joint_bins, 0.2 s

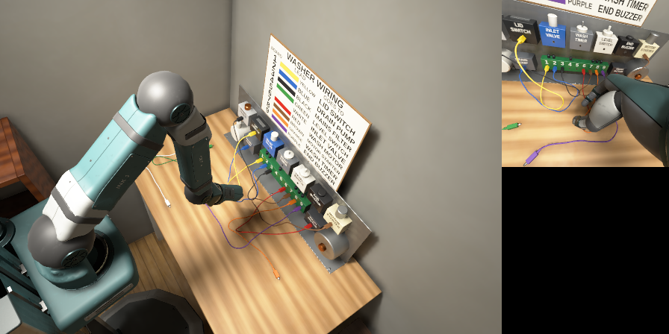R joints 1 46 133 -35 46, 506 27 165, 15 43 -89, 79 -59 -15, 15, tips 15 26 124, 15 68 125, 6 44 74. Torso joints 860. Base. Camera 110 -425 1134, 44 40 -80, 73 -68 7

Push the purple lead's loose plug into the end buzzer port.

116 124 130 131 87 40 128 128 128 128 128 128 128 128 128 128 128 128 128
